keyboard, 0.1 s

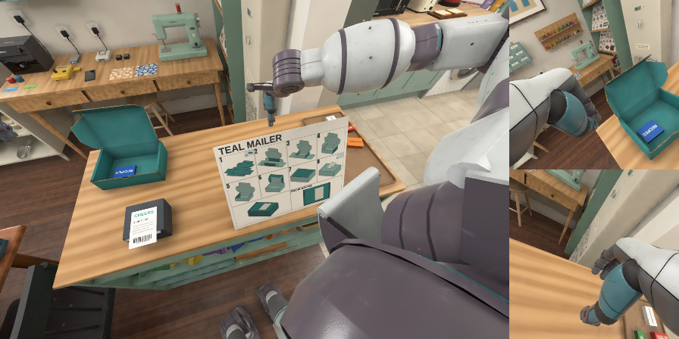R 58 481 588, 0 100 0, -6 0 100, 72, tips 21 12 153, 30 104 155, 6 104 155. L -673 365 361, 18 97 17, -4 18 -98, 0, tips 15 -53 152, 26 -62 154, 9 -56 78. Base. Head -36 56. Camera 647, 0 83 56, 100 0 0

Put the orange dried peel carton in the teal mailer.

R> d23 w7
